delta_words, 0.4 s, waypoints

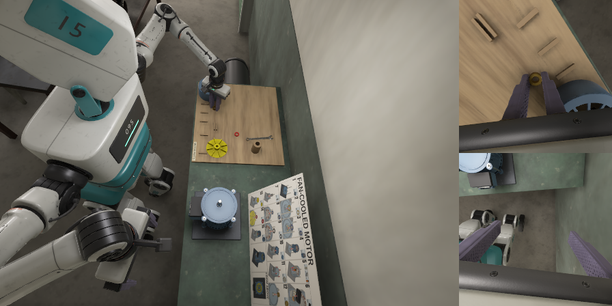R -157 661 60, 0 100 0, -22 0 -97, 128. L 18 993 789, 0 100 0, -87 0 50, 23. Base. Camera 1019, 8 88 46, 100 -9 0

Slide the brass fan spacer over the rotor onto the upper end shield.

L up 36 near 18 cw 2 close 5 B500500500
